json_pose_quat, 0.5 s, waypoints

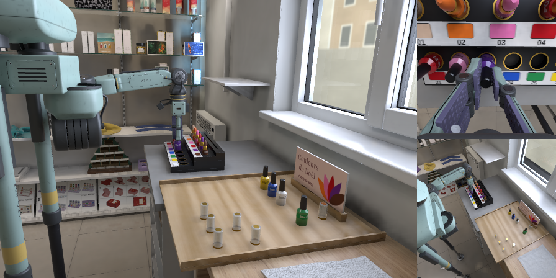R 530 449 86, 0 0 -100, 0 -100 0, 14. Base. Camera 390 -801 402, 21 95 -25, 98 -21 2
{"arm": {"position": [0.530, 0.449, 0.086], "rotation": [0.000, 1.000, 0.002, 0.001], "gripper": 0.014}, "base": [0.000, 0.000, 0.000]}

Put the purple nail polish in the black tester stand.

{"arm": {"position": [0.530, 0.449, 0.076], "rotation": [-0.002, 1.000, 0.000, -0.001], "gripper": 0.010}, "base": [0.000, 0.001, 0.000]}
